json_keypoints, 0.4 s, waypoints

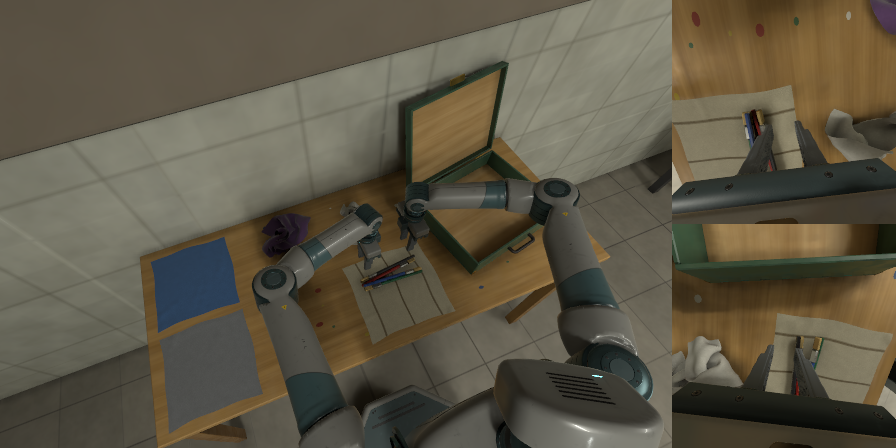R 638 -182 83, -1 0 -100, -100 0 1, 38. L 639 -23 60, -1 0 -100, 100 0 -1, 40. Base. Camera 139 231 1168, 52 -16 -84, -36 -93 -4
{"right": {"points": [638.9, -181.9, 202.8, 666.7, -182.2, 82.5, 609.2, -182.2, 83.0]}, "left": {"points": [639.9, -23.2, 179.5, 669.1, -23.0, 59.3, 609.1, -23.0, 59.7]}, "base": [0.0, 0.0, 0.000]}

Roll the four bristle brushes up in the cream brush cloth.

{"right": {"points": [646.8, -173.3, 167.4, 675.8, -173.3, 47.5, 618.3, -173.3, 47.4]}, "left": {"points": [639.7, -23.0, 167.6, 668.9, -22.8, 47.4, 608.9, -22.8, 47.8]}}
